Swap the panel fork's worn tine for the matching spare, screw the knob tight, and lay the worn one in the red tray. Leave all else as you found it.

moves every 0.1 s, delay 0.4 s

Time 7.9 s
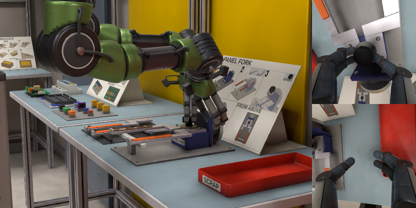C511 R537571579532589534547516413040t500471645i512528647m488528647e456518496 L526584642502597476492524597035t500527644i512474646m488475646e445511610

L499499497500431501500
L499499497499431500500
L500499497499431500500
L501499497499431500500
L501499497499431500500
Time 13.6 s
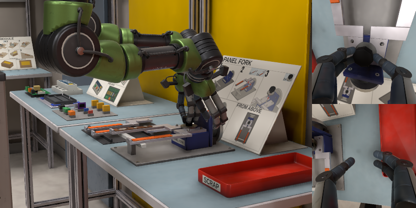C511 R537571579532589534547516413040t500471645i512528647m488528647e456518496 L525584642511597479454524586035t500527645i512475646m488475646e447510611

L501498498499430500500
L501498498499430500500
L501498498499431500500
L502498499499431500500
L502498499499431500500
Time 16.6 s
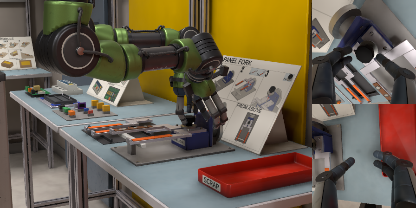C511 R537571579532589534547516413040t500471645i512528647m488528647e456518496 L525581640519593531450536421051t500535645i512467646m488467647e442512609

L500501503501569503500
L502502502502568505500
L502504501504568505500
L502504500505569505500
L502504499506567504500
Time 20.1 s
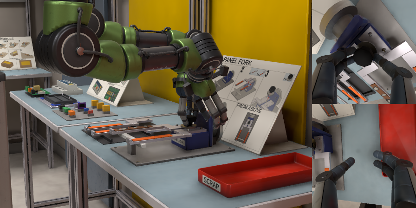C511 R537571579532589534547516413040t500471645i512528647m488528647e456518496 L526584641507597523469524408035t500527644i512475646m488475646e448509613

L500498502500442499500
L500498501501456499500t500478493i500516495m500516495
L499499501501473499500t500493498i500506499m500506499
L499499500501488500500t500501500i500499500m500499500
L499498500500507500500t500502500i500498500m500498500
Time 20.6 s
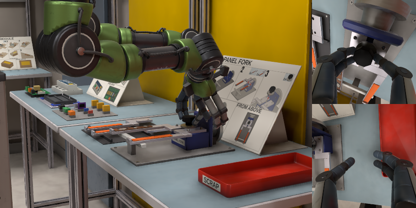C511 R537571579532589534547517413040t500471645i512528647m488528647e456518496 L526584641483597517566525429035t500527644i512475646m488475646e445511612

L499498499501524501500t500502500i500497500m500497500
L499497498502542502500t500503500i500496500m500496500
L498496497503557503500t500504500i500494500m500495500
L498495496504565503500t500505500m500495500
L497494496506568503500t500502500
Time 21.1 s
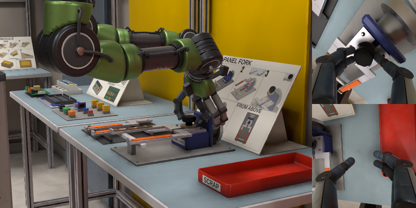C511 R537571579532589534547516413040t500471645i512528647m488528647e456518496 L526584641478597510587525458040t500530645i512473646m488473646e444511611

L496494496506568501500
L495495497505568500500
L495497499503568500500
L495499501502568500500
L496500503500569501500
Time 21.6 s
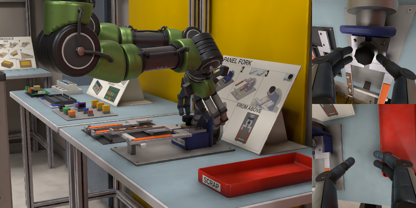C511 R537571579532589534547516413040t500471645i512528647m488528647e456518496 L526582641492595530527531409051t500535645i512467646m488467646e445511611

L497499503500569501500
L497499503500569501500
L498499503500568500500
L498501503500568502500
L500502503501568503500
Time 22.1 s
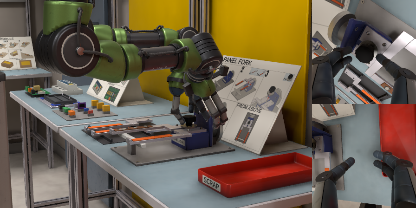C511 R537571579532589534547516413040t500471645i512528647m488528647e456518496 L525581641526593526435536434051t500535645i512467646m488467646e441513609

L501502502502569505500
L502503501503569505500
L503504500505569505500
L503504499506567504500
L501503499506557502500
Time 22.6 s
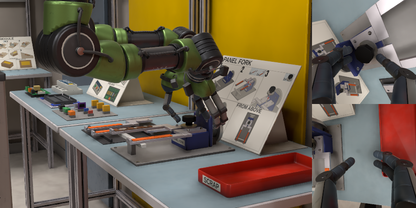C511 R537571579532589534547516413040t500471645i512528647m488528647e456518496 L525581642534594491410535525051t500535645i512467646m488467646e442512611

L500501499504543501500t500497500i500504500m500504500
L499501499502526500500t500489500i500511500m500511500
Lt500489500i500511500m500511500
L499500499500504499500t500498500i500502500m500502500
Lt500491497i500506498m500505498
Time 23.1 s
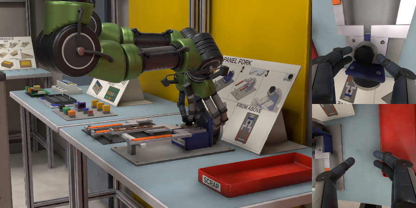C511 R537571579532589534547516413040t500471645i512528647m488528647e456518496 L526583642507597475474526593051t500535645i512467646m488467646e446510611

Lt500480493i500515495m500514495
Lt500473489i500520493m500519493
L499499499
L499498499500498500500t500473490i500522493m500521494
L499498499500488500500
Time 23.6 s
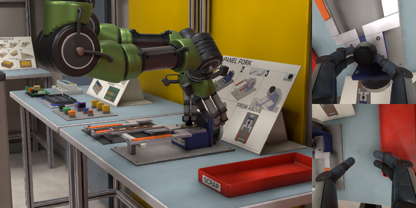C511 R537571579532589534547516413040t500471645i512528647m488528647e456518496 L526584642501597475496525597039t500529645i512473646m488474646e445511610

L498498499500475500500
L498498498500457500500m500521493
L498499498500443500500
L498499498500435501500
L498498497500432501500
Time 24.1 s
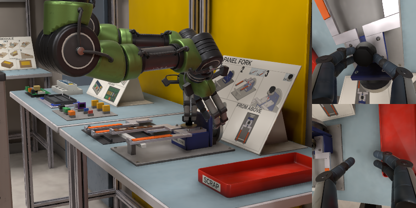C511 R537571579532589534547516413040t500471645i512528647m488528647e456518496 L526584642502597476492524597035t500527644i512475646m488475646e445511610

L499498497500431501500
L499499497500431500500
L500499497500431500500
L500498498499431500500
L501498498499430500500
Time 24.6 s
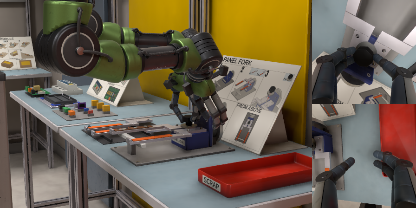C511 R537571579532589534547516413040t500471645i512528647m488528647e456518496 L525584642519597485423524559035t500527644i512475646m488475646e448510611

L501498498499430500500
L502498498499430500500
L502498499500431500500
L502498499500431499500
L502499500500431499500
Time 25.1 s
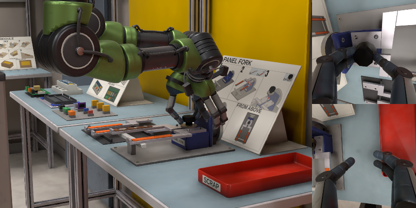C511 R537571579532589534547516413040t500471645i512528647m488528647e456518496 L525584641522597510411524462035t500527644i512475646m488475646e449509612

L502499501500430499500
L501498501500430499500
L501498501500430499500
L501499502500432499500
L500499502500442499500
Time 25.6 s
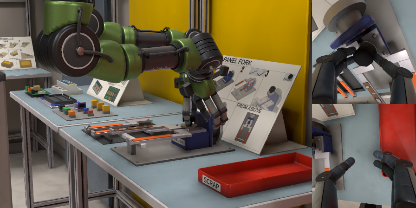C511 R537571579532589534547516413040t500471645i512528647m488528647e456518496 L526584641502597525490525404035t500527644i512475646m488475646e447510613

L500498501501456499500t500480493i500516495m500516495
L499499501501473499500t500493499i500505499m500505499
L499499500501489499500t500501500i500499500m500499500
L499499500501507500500t500502500i500498500m500498500
L499498499501524501500t500502500i500497500m500497500
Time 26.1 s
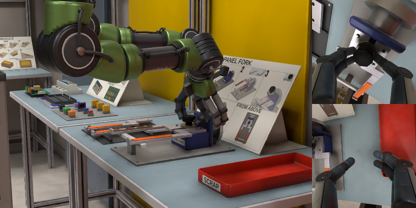C511 R537571579532589534547516413040t500471645i512528647m488528647e456518496 L526584641480597514577525441035t500527644i512475646m488475646e444511612

L499497498502542502500t500503500i500496500m500496500
L498496497503557503500
L498495496505565503500t500502500
L497494496506568503500i500497500m500497500
L496494496506568502500i500497500m500497500
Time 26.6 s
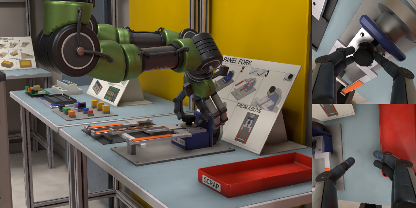C511 R537571579532589534547516413040t500471645i512528647m488528647e456518496 L526583641479597512583525450041t500531644i512473646m488473646e444511611

L495495497505568501500t500501501
L495497499503568500500
L495499501501568500500
L496500503500568500500
L497499503500568500500
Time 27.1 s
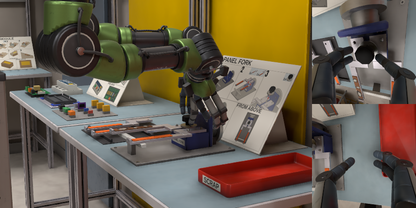C511 R537571579532589534547516413040t500471645i512528647m488528647e456518496 L526581640498594533507533406048t500533644i512468646m488468646e444511610

L497499503500569500500
L498500503500569501500
L499500503500569502500
L500501503501568503500
L501502502502568505500
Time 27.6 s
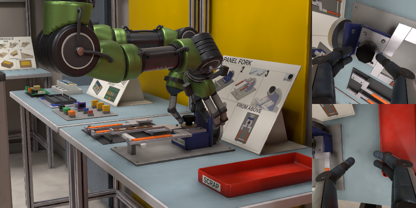C511 R537571579532589534547516413040t500471645i512528647m488528647e456518496 L525581641530593520422536448050t500534645i512467646m488467646e441513609

L502504501504569506500
L502504500505569505500
L502504499506567504500
L501503499505557502500
L500501499504543501500t500496500i500504500m500504500
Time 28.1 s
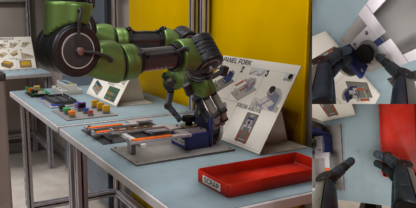C511 R537571579532589534547516413040t500471645i512528647m488528647e456518496 L525581642530594485416534543050t500534645i512467646m488467646e443511611

L499500499502526500500t500488500i500511500m500511500
L499500499t500493499i500505500m500505500
L499500499500504499500t500501500
Lt500493498i500504499m500505499
Lt500481495i500513497m500513497
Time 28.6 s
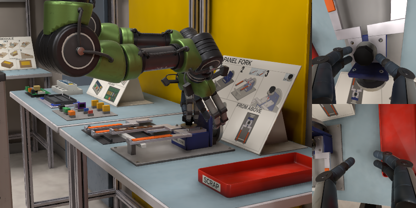C511 R537571579532589534547516413040t500471645i512528647m488528647e456518496 L526583642503597475485525596049t500534645i512468646m488468646e446511611

Lt500471489i500521494m500521494
Lt500470488i500521493m500521493
L499499499500498500500i500521493m500522493
L499499499500488500500
L498499498500475500500i500522493
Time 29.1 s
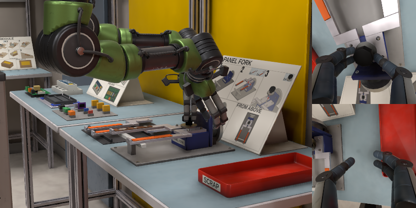C511 R537571579532589534547516413040t500471645i512528647m488528647e456518496 L526583642501597475496525597036t500528645i512475646m488474646e445511610

L498499498500457500500
L498499498500443500500
L498499497500435501500
L498499497500432501500
L499499497500431501500
L499499497500430500500
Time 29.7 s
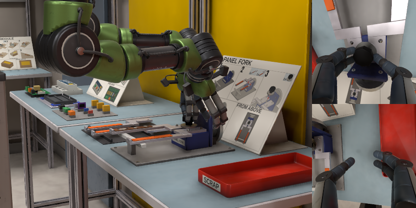C511 R537571579532589534547516413040t500471645i512528647m488528647e456518496 L526584642508597477470525592035t500527645i512475646m488475646e446511610

L500499497500430500500
L500499497499431500500
L501498498499431500500
L502498498499431500500
L502499499499431500500
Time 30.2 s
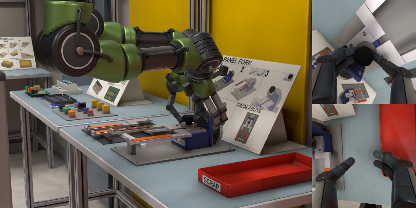C511 R537571579532589534547516413040t500471645i512528647m488528647e456518496 L525583641524597495406524522035t500527645i512475646m488475646e448509612

L502499499499431500500
L502499500500430499500
L502499500500430499500
L502499501500430499500
L502499501500430499500
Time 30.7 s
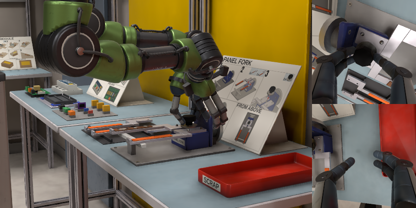C511 R537571579532589534547516413040t500471645i512528647m488528647e456518496 L525583641516597518434524429035t500527645i512475646m488475646e449509613

L501499502500430499500
L501499502500432499500
L500499502500443499500
L500499502501456499500t500478493i500516495m500517495
L499499501501473499500t500493498i500506499m500506499
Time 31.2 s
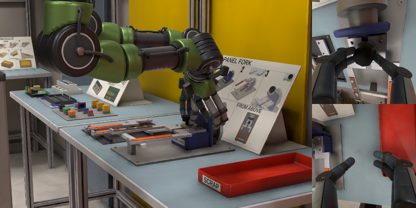C511 R537571579532589534547517413040t500471645i512528647m488528647e456518496 L526583641491597523531525408035t500527645i512475646m488475646e446510612

L499499500501488499500t500501500i500499500m500499500
L499499500500507500500t500502500i500498500m500498500
L499498499501524501500t500502500i500497500m500497500
L498497498502543502500t500503500i500496500m500496500
L498496497503557503500t500505500i500495500m500494500
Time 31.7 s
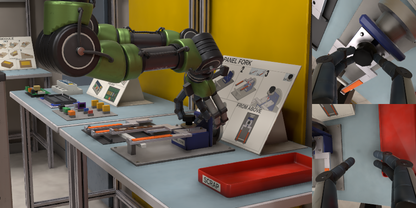C511 R537571579532589534547516413040t500471645i512528647m488528647e456518496 L526583641478597510587525458036t500528645i512475646m488474646e444511611

L498495496504565503500t500505500i500495500
L497494496506568503500t500502500
L496494497506568501500
L495495497505569500500
L495497499503568500500
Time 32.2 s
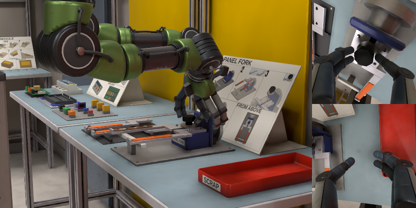C511 R537571579532589534547516413040t500471645i512528647m488528647e456518496 L526583641482596521562528427046t500533645i512470646m488470647e445511611

L495499501501568500500
L496499503500568500500
L497499503500569500500
L497500503500569501500
L498500503500569501500
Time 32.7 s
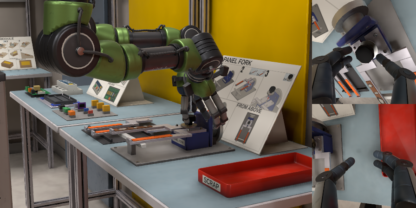C511 R537571579532589534547516413040t500471645i512528647m488528647e456518496 L525580640513593533467536412051t500535645i512467646m488467647e442512609

L499500503500569502500
L500501503501569503500
L502502502502569504500
L502504501504569505500
L502504500505569505500
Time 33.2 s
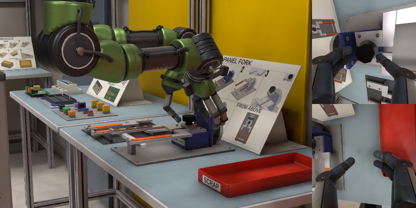C511 R537571579532589534547516413040t500471645i512528647m488528647e456518496 L525581641536593505408536486051t500535645i512467646m488467647e441513610

L502504499506567504500
L501503499505557502500
L500501499504544501500t500496500i500504500m500504500
L499500499503526500500t500489500i500511500m500512500
L499500499501512499500t500489500i500511500
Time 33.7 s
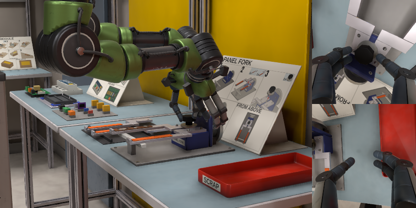C511 R537571579532589534547516413040t500471645i512528647m488528647e456518496 L526582642518595476442530576051t500535645i512467646m488467647e446510611

Lt500497500i500502500m500503500
Lt500489497i500507498m500507498
L499500499500500500500t500478492i500515495m500515495
Lt500473489i500520493m500520493
Lm500520493
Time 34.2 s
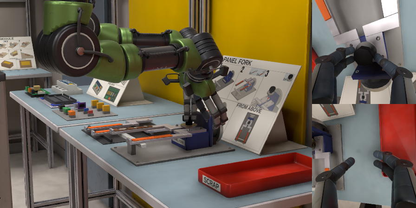C511 R537571579532589534547516413040t500471645i512528647m488528647e456518496 L526583642500597476497524597038t500529645i512473647m488474647e445511610

L499499499500498500500t500473489i500522493m500523492
L499499499500488500500
L498499498500475500500
L498499498500457500500
L498499498500443500500
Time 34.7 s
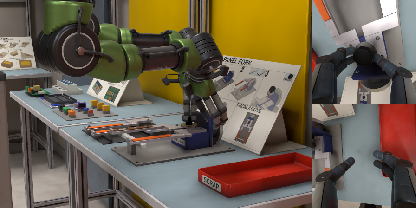C511 R537571579532589534547516413040t500471645i512528647m488528647e456518496 L526583642500597476497524597035t500527644i512474646m488474646e445511610

L498499497500435500500
L498499497500432500500
L499499497500431500500
L500499497499430500500
L500499497499430500500
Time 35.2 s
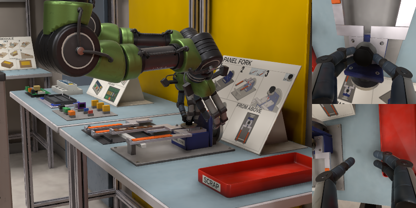C511 R537571579532589534547516413040t500471645i512528647m488528647e456518496 L525583642509597477463524590035t500527644i512475646m488475646e446510610

L501499498499430500500
L501499498499431500500
L501499498499431500500
L502499499499431500500
L502499499500430500500
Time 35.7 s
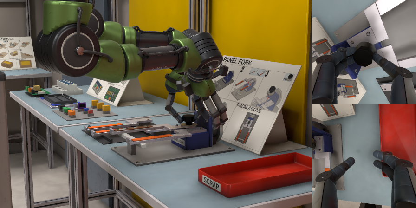C511 R537571579532589534547516413040t500471645i512528647m488528647e456518496 L525583641525597500403525503035t500527644i512475646m488475646e448509612

L502499500500430500500
L502499500500430499500
L502499501500430499500
L501499501500430499500
L501499502500430499500
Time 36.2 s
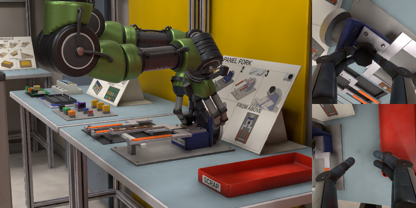C511 R537571579532589534547516413040t500471645i512528647m488528647e456518496 L526583641512597521450524417035t500527644i512475646m488475646e448509613

L500499502501432499500
L500499502501442499500
L499499501501456499500
L499496501501474499500
L499494500501488499500
